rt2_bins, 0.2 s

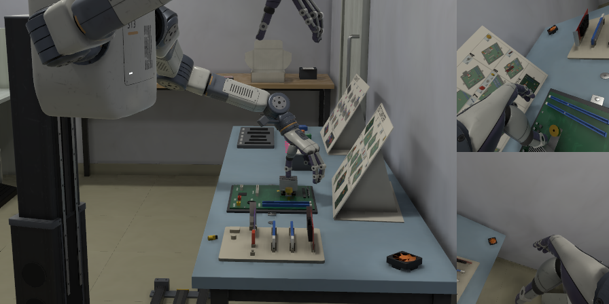R 451 17 1336, 0 0 -100, 100 0 0, 96, tips 15 -12 123, 21 106 124, 4 106 125, -13 107 122, -28 104 102. L 381 586 887, 0 0 -100, -94 34 0, 80, tips 15 1 124, 24 -94 125, 7 -94 125, -10 -41 66, -22 -39 59. Base. Camera 749 -1410 1431, -28 93 -23, 96 29 0

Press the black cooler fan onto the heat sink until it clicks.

0 128 128 128 128 128 128 0 128 128 128 128 128 128 128 128 128 128 128 128 128 128 128 146 98 129 128 128 124 43 128 128 128 128 128 128 128 128 128 128 128 128 128 128 128 128 128 128
